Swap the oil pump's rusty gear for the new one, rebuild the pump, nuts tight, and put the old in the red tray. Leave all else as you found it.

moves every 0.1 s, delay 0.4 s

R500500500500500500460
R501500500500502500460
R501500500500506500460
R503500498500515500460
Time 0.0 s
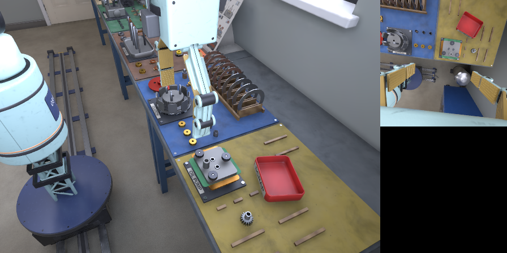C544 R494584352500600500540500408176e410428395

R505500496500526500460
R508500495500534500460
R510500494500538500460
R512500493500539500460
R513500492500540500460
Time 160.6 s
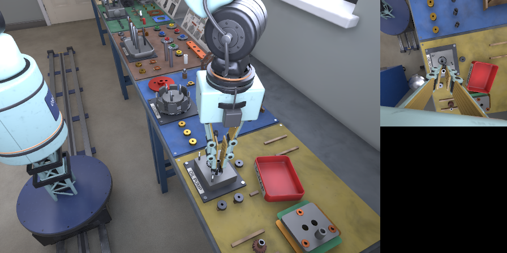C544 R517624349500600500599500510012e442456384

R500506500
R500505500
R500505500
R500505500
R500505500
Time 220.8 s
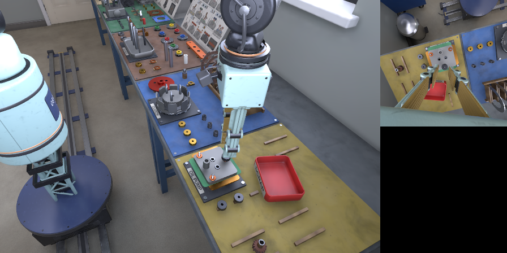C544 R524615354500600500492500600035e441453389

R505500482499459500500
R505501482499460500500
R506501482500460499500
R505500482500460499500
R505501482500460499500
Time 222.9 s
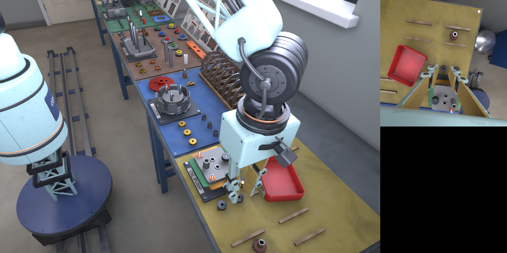C544 R530632331500600500408500460035e450472373

R500509501
R500507500
hold
R500501500
R500500500500500500485
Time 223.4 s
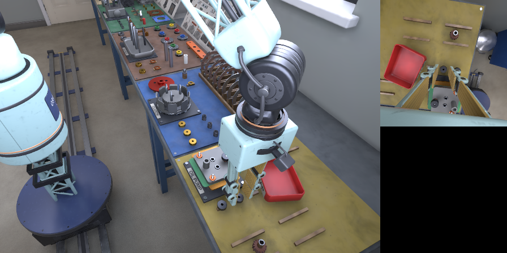C544 R530636331500600500408500460035e451473373

hold
hold
hold
hold
hold
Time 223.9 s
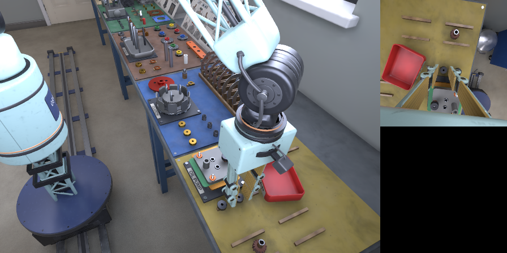C544 R530637331500600500408500460033e452474372

R500493500500500500494
R500484500
R500470500
R500461501500499500500
R498457502500498500500
R495461505500495500500
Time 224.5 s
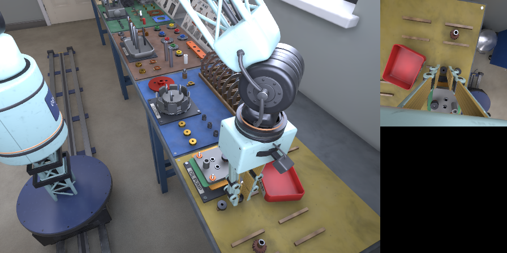C544 R530635331500600500408500460024e452474372

R489474512501486501500
R481487521501477501500
R474496529500468501500
R468499534500463501500
R466499537500460501500
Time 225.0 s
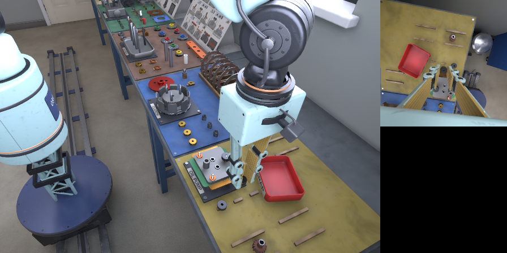C544 R529617332501600499411501455024e444463376

R466499536501460502500
R470499532501465502500
R476501526501472502500
R485506516501482502500
R492511508502490502500
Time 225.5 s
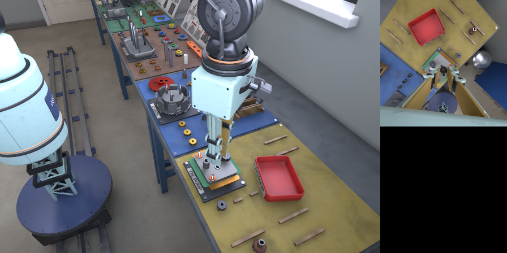C544 R514615348502600499454500411024e436450385

R497514503
R500512500
R501507500
hold
hold
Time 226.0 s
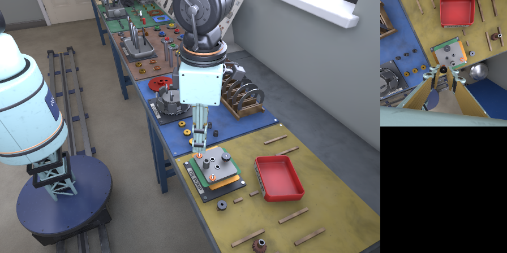C544 R505617358500600500490500401024e432445391

hold
hold
R500502500
R500504499
R500506499
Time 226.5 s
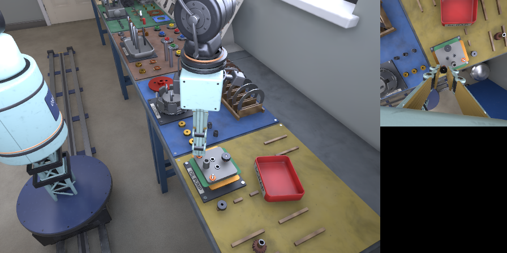C544 R505620358500600500489500401024e434447390

R500505500
R500505500499500499500
R500505500
R500505500
R500504500
R500503500
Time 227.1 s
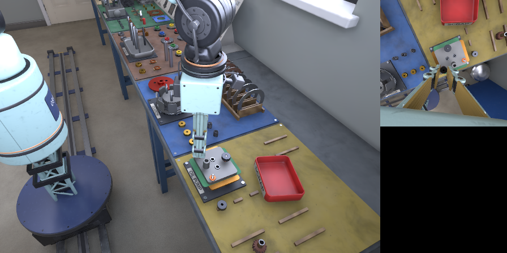C544 R505622358500600501489500401024e435448389

R500500500
hold
hold
hold
hold
hold
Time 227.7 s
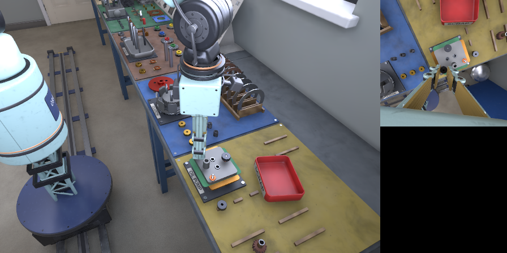C544 R505624358501600500489500401024e436448389

R500500499500516501500
R500500499500533501500
R500500499500542500500
R500500499500543499500
R500500499500544500500
R500500499501544501500
R500500499500544500500
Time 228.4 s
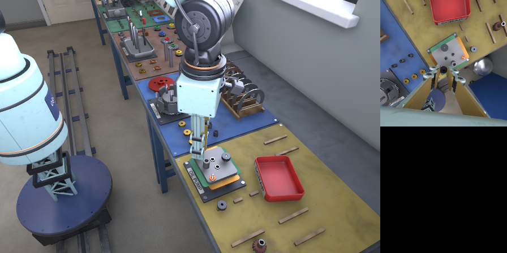C544 R505624358499600500468500405023e436449389

R499500499499543499500
R500500499499543500500
R500500499501543500500
R499500499501543500500
R499500499499542500500
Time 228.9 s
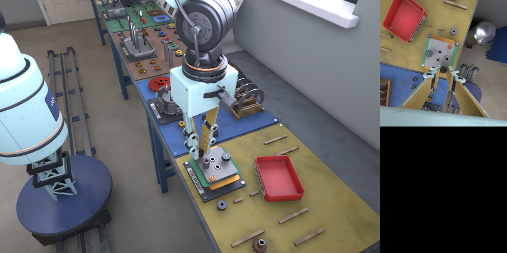C544 R505624358499600501411500455023e436449389

R499500499499542501500
R499500499500535500510
R499500499501506500505
R499500500500476500500
R500500501500460500500
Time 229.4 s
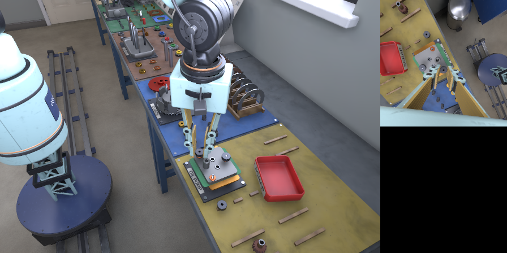C544 R505624358501600501404500529023e436448389

R500500501500457500500
R500500500500457500500
R500501500500457500500
R500500500500457500500
R500500499500457500500
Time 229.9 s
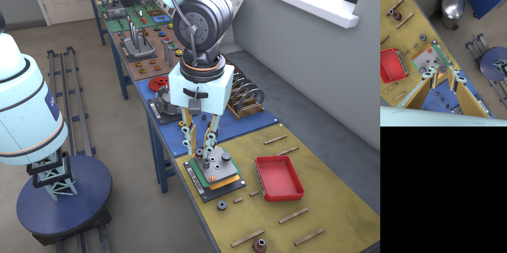C544 R505624358500600501404500527029e436448389

R500500500500458500500
R500500500500458500500
R500500500500458500500
R500500500500457500500
R500500500500457500500
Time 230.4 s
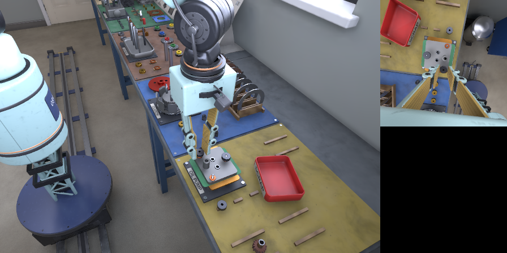C544 R505624358500600501412500452029e436449389

R500500500500458500492
R500500500500479500500
R500500499500512500500
R501500499500535500494
R501500499500543500500
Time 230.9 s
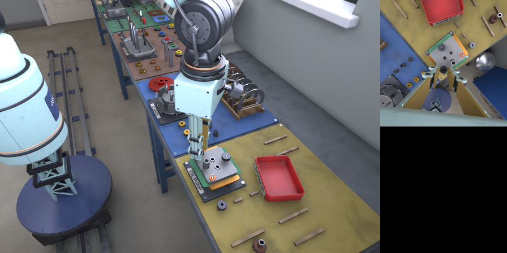C544 R505624358499600501470500404029e436449389

R501500499499544500500
R501500499499544500500
R501500499500543500500
R500500499500543500500
R500500498500543500500
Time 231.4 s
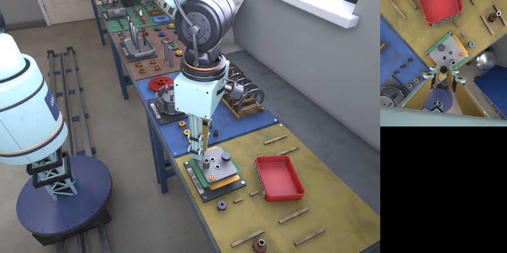C544 R505624358499600501454500411023e436449389

R500500498499543500500
R500500498499543500500
R500500498499543500500
R499500498499543500500
R499500498500543500500
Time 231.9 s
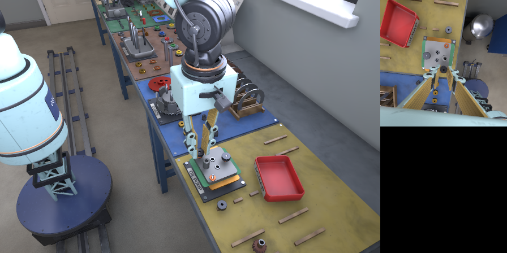C544 R505624358500600501405500469023e436449389

R499500498500536500510
R499500499500506500505
R498500499499476500500
R498500499499460500500
R499500500500457500500
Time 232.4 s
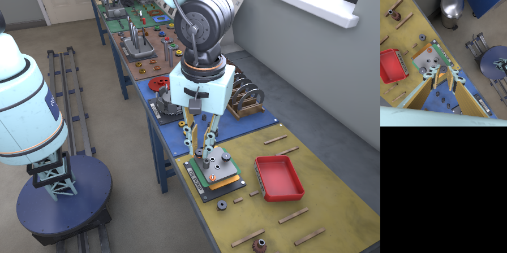C544 R505624358500600501410500543023e436449389

R500500500500457501500
R500500500500457500500
R501500501500457500500
R500500500500458500500
R500500500500458500500
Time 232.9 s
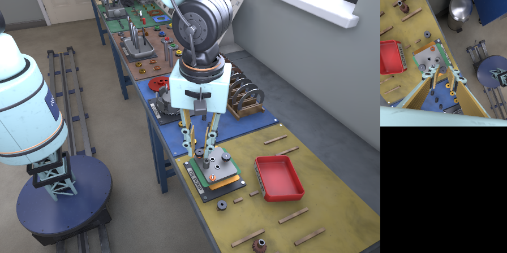C544 R505624358501600501401500511029e436448388

R500500500500457500500
R500500500500457500500
R501501500500458500500
R500500500500458500500
R500500500500458500492
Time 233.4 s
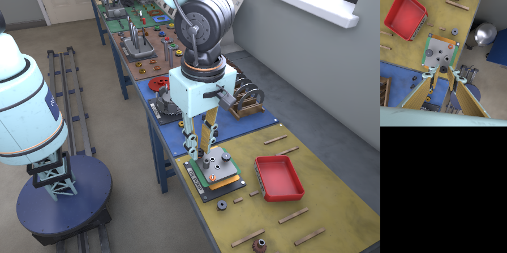C544 R505624358500600501421500439029e436449389

R500500500500479500500
R500500499500512500500
R500500499500535500500
R500500500500542500500
R500500500500543500500
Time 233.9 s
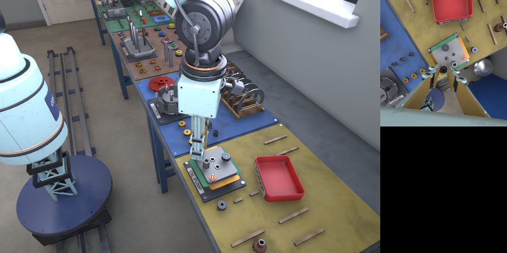C544 R505624358499600500485500401029e436449389

R500500499499542500500
R500500499500542500500
R500500499500542500495
R500500499500543500500
R500500499499543500500
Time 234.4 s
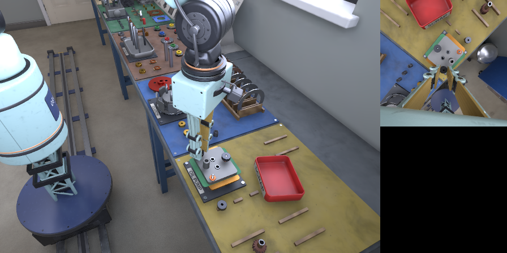C544 R505624358499600500440500420024e436449389

R500500499500542500500
R500500499500542500500
R499500499500543500500
R499500499499543500500
R499500499500534500510
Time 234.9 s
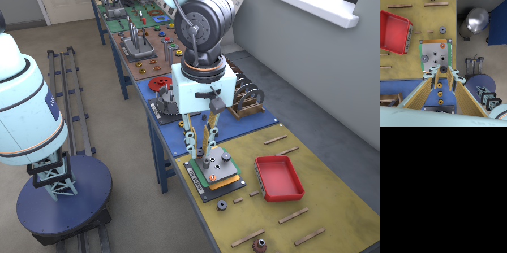C544 R505624358500600500401500484023e436449389

R499500499500505500505
R499500499500475500500
R500500501500459500500
R499500501500457501500
R499500500500457500500
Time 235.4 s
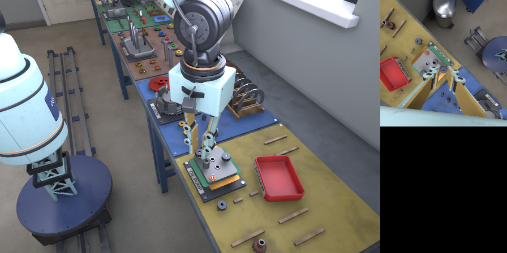C544 R505624358501600500416500554023e436449389

R500500500500457500500
R500500500500457500500
R501500500500458500500
R500500500500458500500
R500500500500458500500
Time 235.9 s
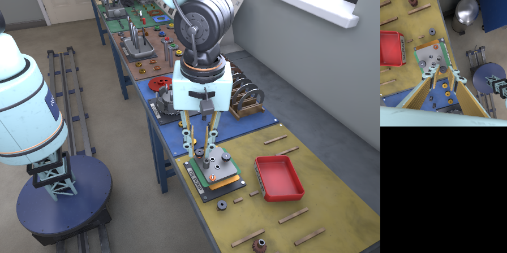C544 R505624358500600501400500496029e436449389

R500500500500457500500
R500500500500457500500
R500500500500458500500
R500500500500458500500
R500500500500468500500
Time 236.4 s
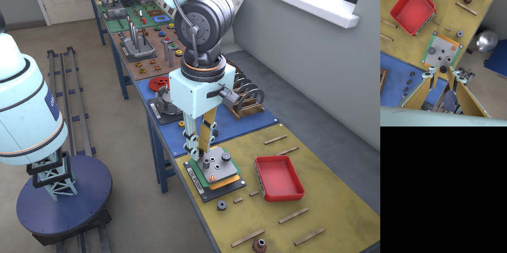C544 R505624358500600501431500428029e436449389

R500500500500485500500
hold
hold
R500500500500517500492
R501500499500534500500
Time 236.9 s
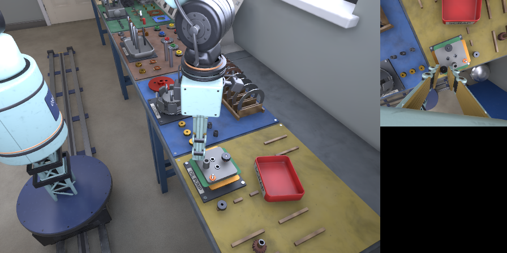C544 R505624358499600500496500400029e436449389

R501500499500543500500
R500501499500543500500
R500500500500542500500
R500500500500542500500
R500500499499543500495
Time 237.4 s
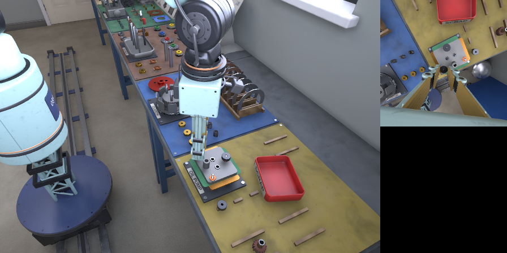C544 R505624358499600500476500403029e436449389

R499500499499543500500
R500500499500542500500
R499500499500542500500
R499500499500543500500
R499500499499543500500
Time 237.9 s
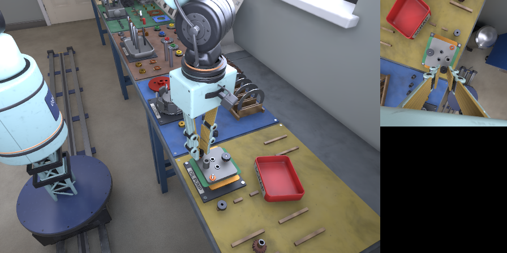C544 R505624358500600500415500447023e436449389

R499500499500542500500
R499500499500542500500
R499500499500524500510
R499500500500492501505
R499500500500467500500
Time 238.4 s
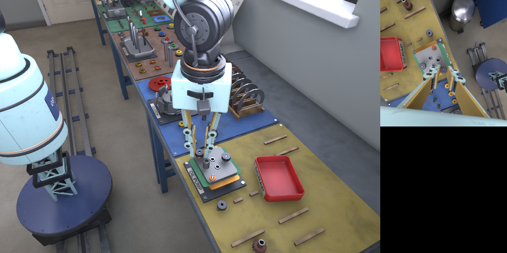C544 R505624358500600500402500521023e436449389

R499500500499457500500
R499500500499456500500
R500500501500457500500
R500500500500458500500
R500500500500457500500
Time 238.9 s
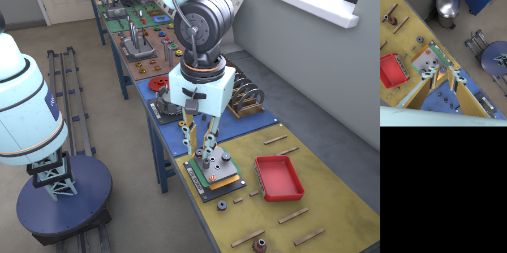C544 R505624358500600501407500536029e436449388

R500500500500457500500
R500500500500458500500
R500500500500458500500
R500500500500457500500
R500500500500458500500
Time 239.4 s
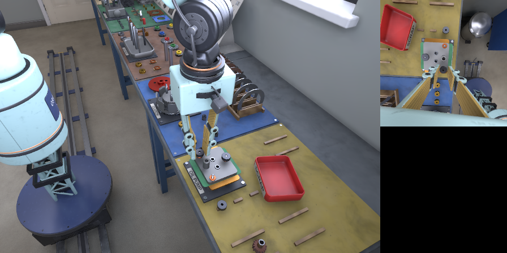C544 R505624358500600500408500460029e436449389

R500500500500458500500
R500500500500463500492
R500500499500491500500
R501500499500523500500
R501500499500540500494
